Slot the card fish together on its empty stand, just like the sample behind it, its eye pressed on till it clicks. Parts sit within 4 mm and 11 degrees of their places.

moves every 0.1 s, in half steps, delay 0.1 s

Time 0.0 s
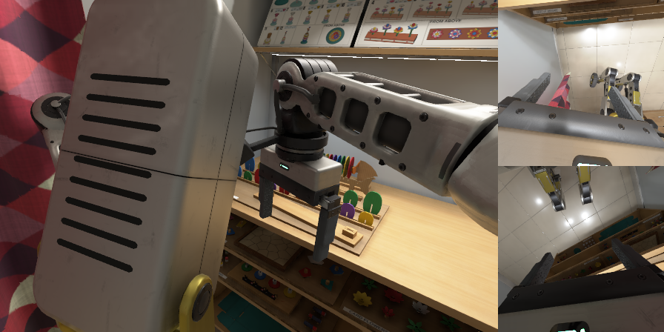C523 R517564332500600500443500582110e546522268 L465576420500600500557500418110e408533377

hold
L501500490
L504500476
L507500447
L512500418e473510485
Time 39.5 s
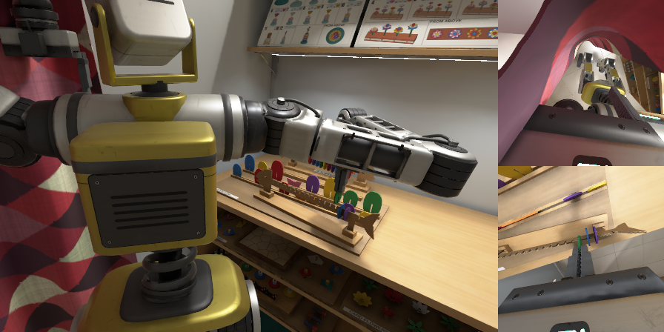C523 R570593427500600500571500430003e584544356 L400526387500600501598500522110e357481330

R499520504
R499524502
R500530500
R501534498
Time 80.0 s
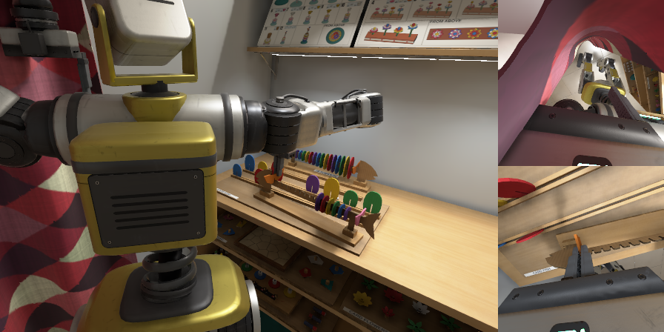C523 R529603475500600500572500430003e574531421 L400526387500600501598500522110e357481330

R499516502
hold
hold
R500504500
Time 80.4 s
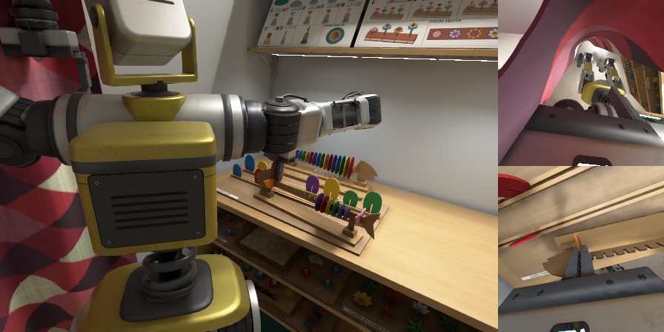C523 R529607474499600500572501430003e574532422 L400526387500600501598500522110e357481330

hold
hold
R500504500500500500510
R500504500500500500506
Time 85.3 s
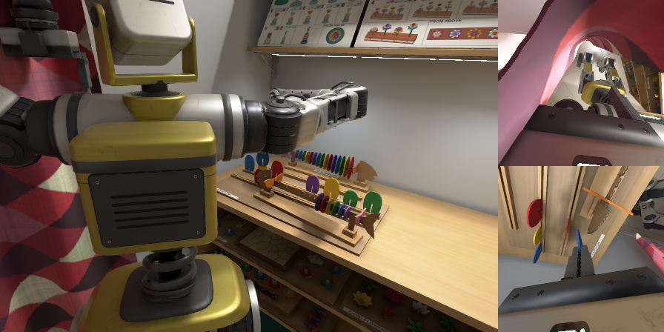C523 R517586488480598503491501400003e569527427 L400526387500600500598500522110e357481330

R580478404496444501500
R581486404495444503500
R581498404495442503500
R581506406497444503500
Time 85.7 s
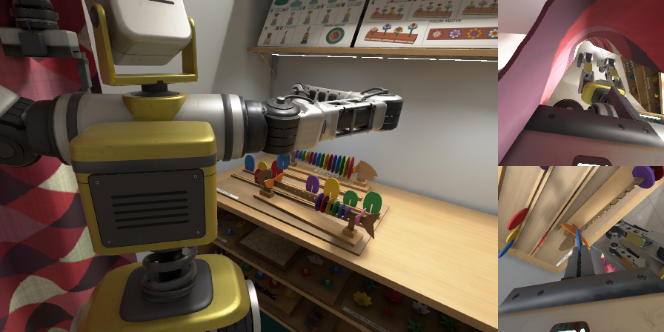C523 R534581467480598493533500406003e581530409 L400526387500600500598500522110e357481330

R579516406496448505500
R576522409496456505500e517524409
R561524429497470503500e511522428
R540526454497482501500e503520451
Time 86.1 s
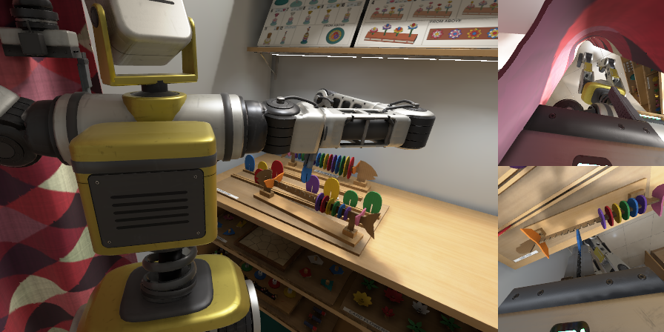C523 R551584447482597484566500425003e587535389 L400526387500600500598500522110e357481330

R519522479497490501500e503506478
R506518494e500500494
R501514498500500500500
R499506502
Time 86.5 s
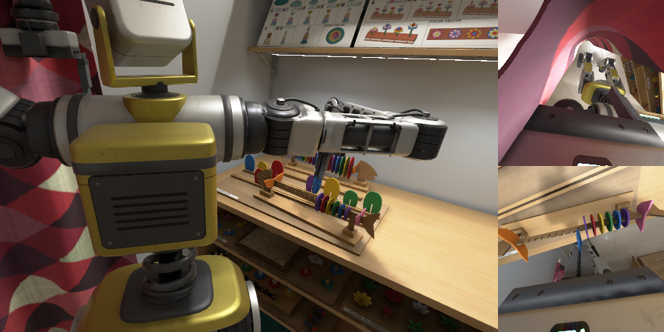C523 R557589440482596481572500431003e588537382 L400526387500600500598500522110e357481330

R500504500
hold
hold
hold
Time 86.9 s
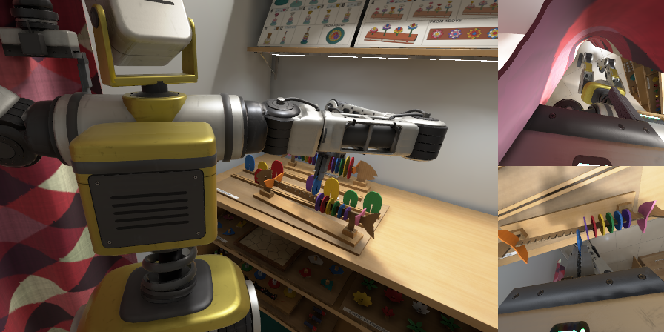C523 R557590441482597481572500431003e588537382 L400526387500600501598500522110e357481330

R497506501
R497514501
R499520502
R500526500
R500538500
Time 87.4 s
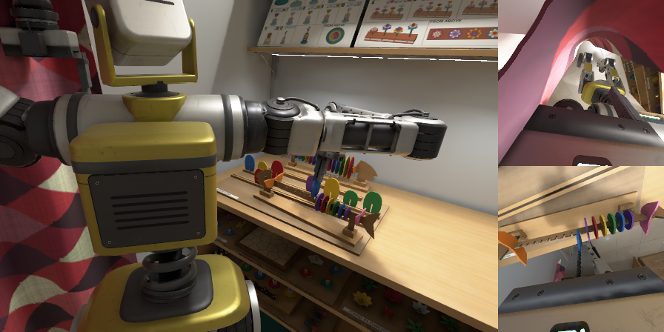C523 R557593441482597481572500431003e588537382 L400526387500600501598500522110e357481330

R500548500
R499540502
R500526500
R500516500
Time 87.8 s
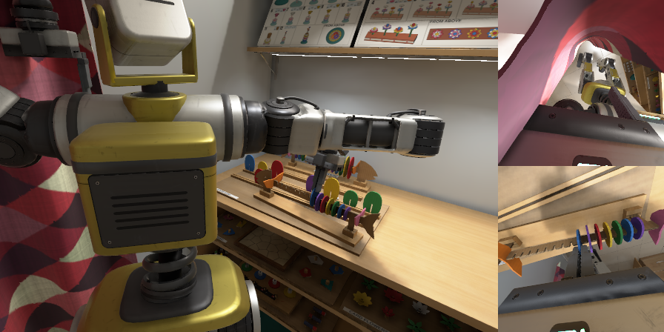C523 R557601441482597481572500431003e588536383 L400526387500600501598500522110e357481330

R500512500
hold
R500504500
hold
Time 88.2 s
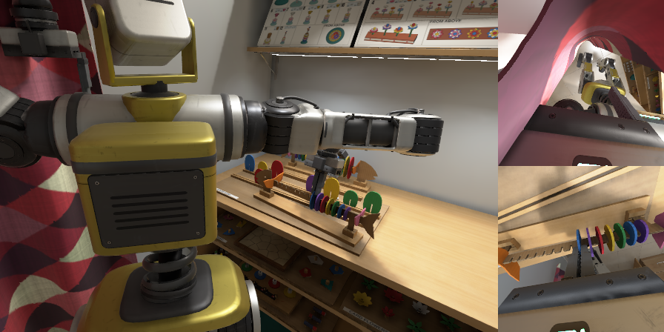C523 R557604441482597481572500431003e588536384 L400526387500600501598500522110e357481330

hold
R500504500500500500510
R500504500500500500506
hold
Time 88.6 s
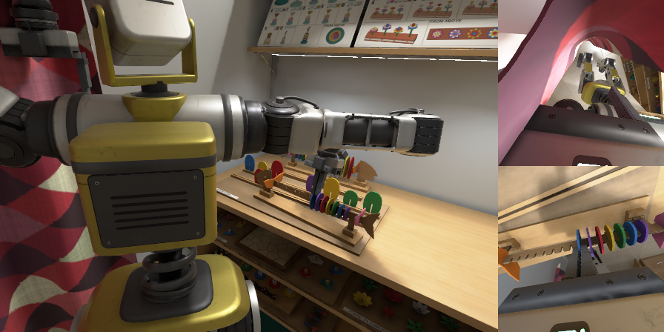C523 R557604441482597481572500431013e588536384 L400526387500600501598500522110e357481330

hold
R500494500
R500474500
R501456503501504498500
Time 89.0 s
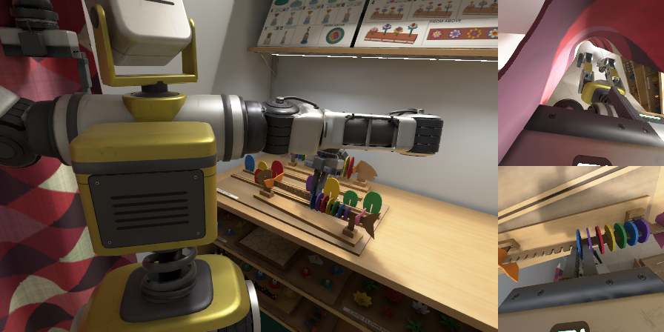C523 R557604441482597481572500431009e588536384 L400526387500600501598500522110e357481330

R516460509498524493500
R537478521498548487511
R565496534498570480500e499502504
R584508546499582479500e498504512
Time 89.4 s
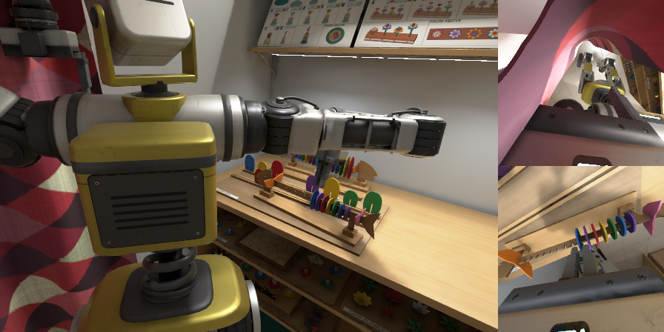C523 R560596443484597484558496419019e588536383 L400526387500600501598500522110e357481330

R592518553500588479500
R594524554502590480500
R595530552504590480500
R591532549506588483500
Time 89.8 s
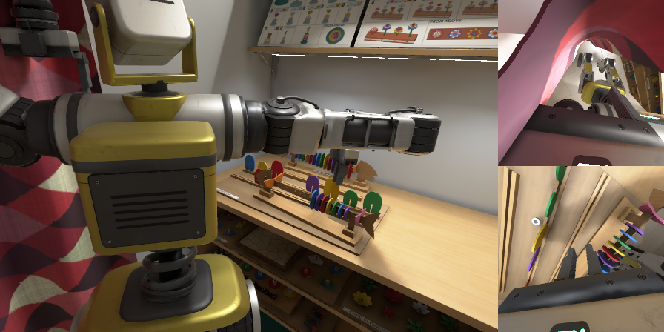C523 R580600454491599492496491400020e588536387 L400526387500600501598500522110e357481330

R574536539507576485500
R550534527508560490500
R525526514506534494500
R507518504503512497500
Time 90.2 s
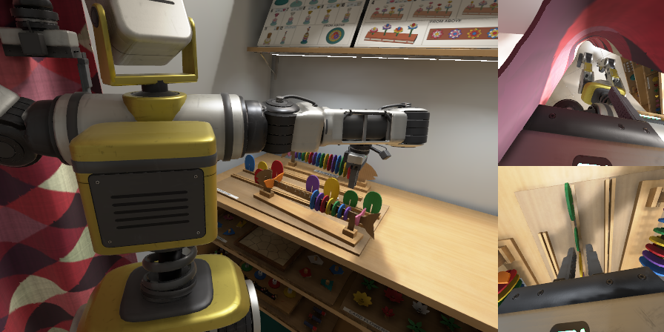C523 R596607462499600499442498419020e587534393 L400526387500600501598500522110e357481330

hold
hold
hold
hold
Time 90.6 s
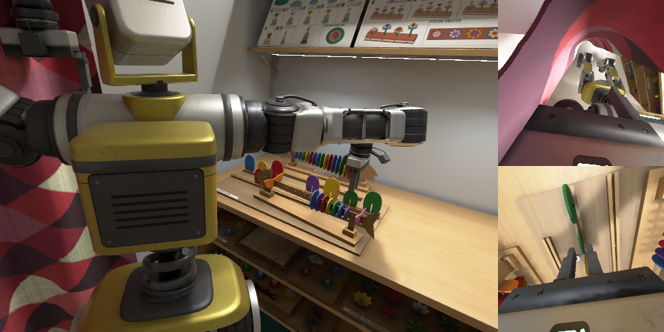C523 R596609463500600500438500422020e586534394 L400526387500600501598500522110e357481330

R498516499
R497532501
R497530501
R500518500500500500480
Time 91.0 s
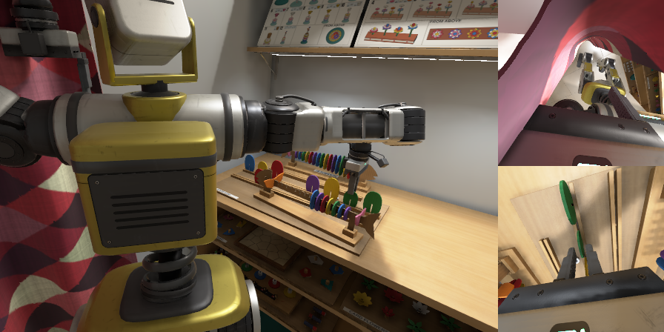C523 R596613463500600500438500422020e586534395 L400526387500600501598500522110e357481330

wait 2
R500504500
R500498500
R500472500
R498442499500496500500
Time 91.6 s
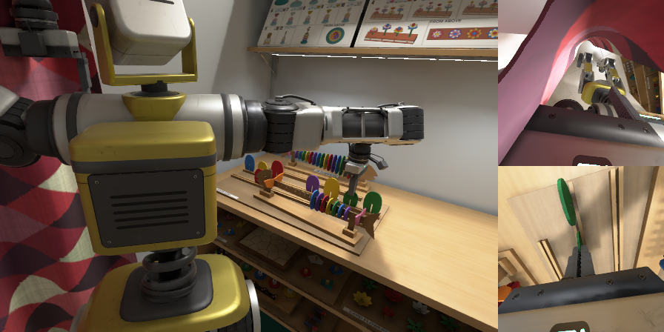C523 R596614463500600500438500422003e586535396 L400526387500600501598500522110e357481330

R482428490500476500500
R461428483498450499500e505506466
R433430472498430499500e504512461
R410436460499416502500e505512458
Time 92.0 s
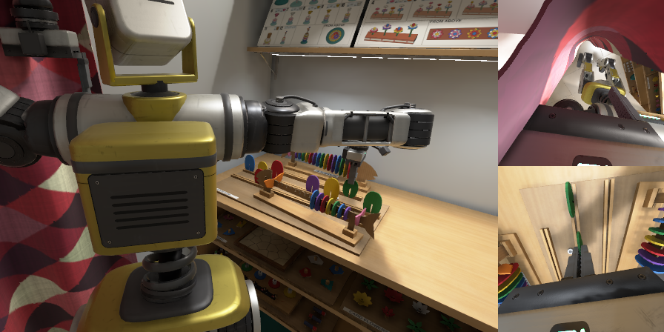C523 R592600461500600500454501411003e587535390 L400526387500600501598500522110e357481330

R399444455499410502500e503508463
R397452454498410499500e502506475
R395462455498410499500e501506485
R400476457497412501500
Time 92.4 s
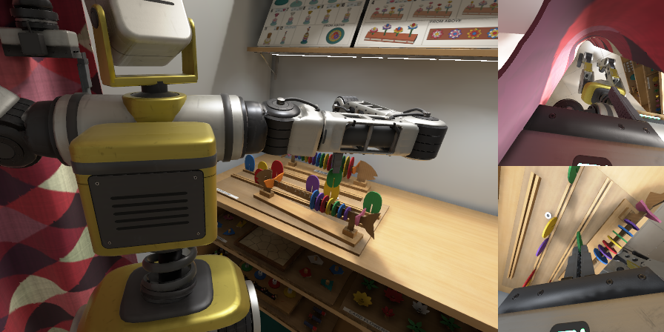C523 R571587452501600501517501401003e588537382 L400526387500600500598500522110e357481330

R423498465497422501500
R447516476497438501500
R470522488499464504500
R490518497
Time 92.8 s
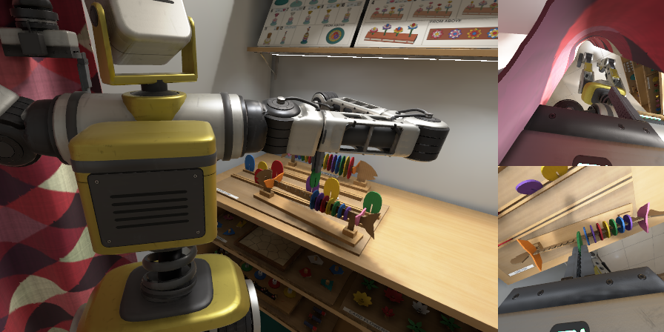C523 R554586444501600500568499427003e588537381 L400526387500600500598500522110e357481330

R500512500
R500508500
hold
R500502500
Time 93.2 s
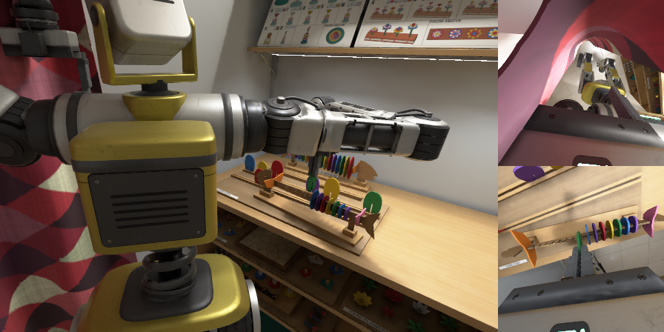C523 R553589444500600500572500431003e588537381 L400526387500600501598500522110e357481330

hold
hold
R498506499
R498514499
R498520499
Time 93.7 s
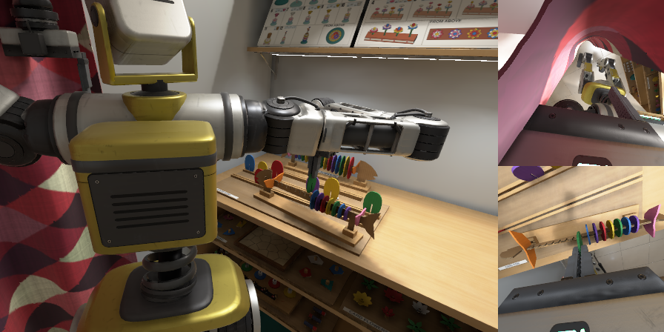C523 R553590444500600500572500430003e588537381 L400526387500600501598500522110e357481330

R500526500
R500540500
R500552500
R500544500
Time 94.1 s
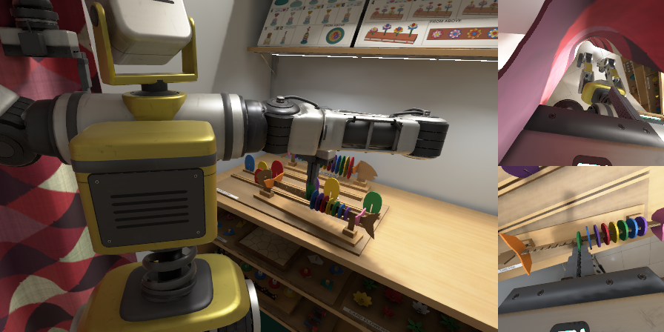C523 R553597444500600500572500431003e588536381 L400526387500600501598500522110e357481330

R500528500
R500516500
R500510500
hold
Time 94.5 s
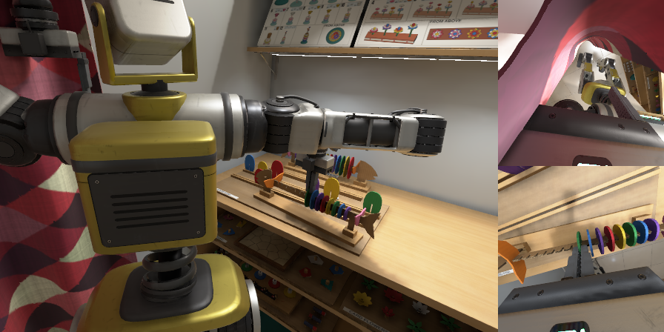C523 R553603444500600500572500430003e588536382 L400526387500600501598500522110e357481330

hold
R500502500500500500510
R500502500500500500506
hold
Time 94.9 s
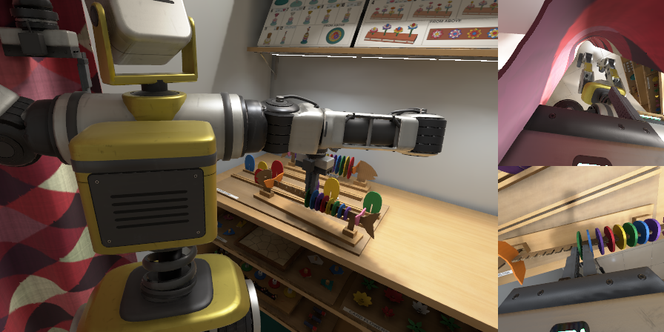C523 R553604444500600500572500430013e588536382 L400526387500600501598500522110e357481330

hold
R500496500
R500476500e499508496
R499458504e499512497
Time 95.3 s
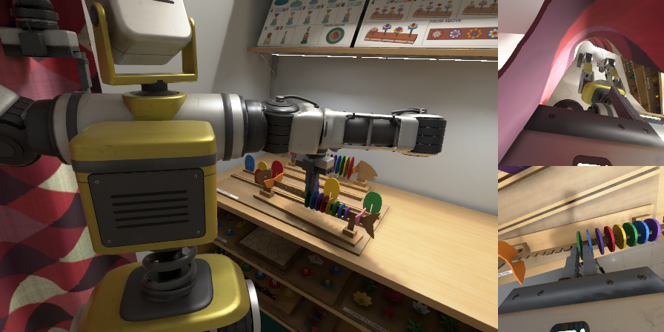C523 R553603444500600500572500430009e588536382 L400526387500600501598500522110e357481330

R492460518500506500500e499504516
R483470541501516503511
R470482572503530505500
R458490596504544506500
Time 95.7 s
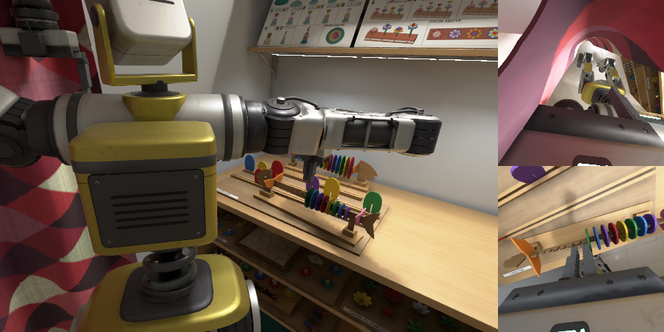C523 R550595450498600501566502425009e588536386 L400526387500600501598500522110e357481330

R453498607504554508500
R452502610503560511500
R453506611505564512500
R453510611504566514500
